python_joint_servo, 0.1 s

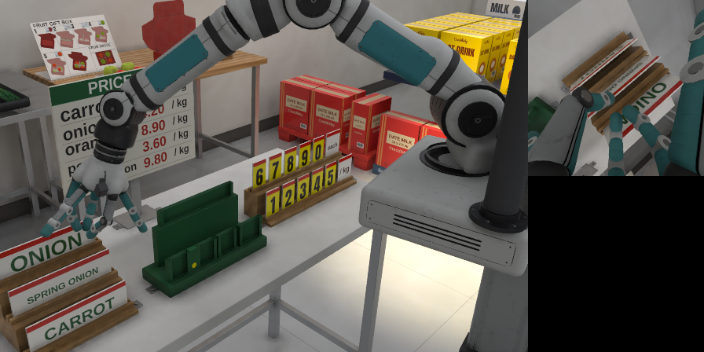R joints -32 51 77 21 36 24, 644 432 230, 15 35 -93, 98 -16 11, 18, tips 0 -17 147, 113 -37 129, 10 14 147, -10 14 147, -111 -36 130. Torso joints 867. Base. Camera -180 1033 809, 50 -75 -43, -82 -57 2
arm.servo_j([-0.562, 0.883, 1.340, 0.373, 0.621, 0.427])
arm.gripper.move(0.018)
arm.move_thumb(0.000, -0.017, 0.147)
arm.move_index(0.113, -0.037, 0.129)
arm.move_middle(0.010, 0.014, 0.147)
arm.move_ring(-0.010, 0.014, 0.147)
arm.move_little(-0.111, -0.036, 0.130)
torso.move(0.867)
base.move(0.000, 0.000, 0.000)

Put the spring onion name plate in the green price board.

arm.servo_j([-0.573, 0.949, 1.266, 0.374, 0.597, 0.487])
arm.move_little(-0.113, -0.037, 0.129)
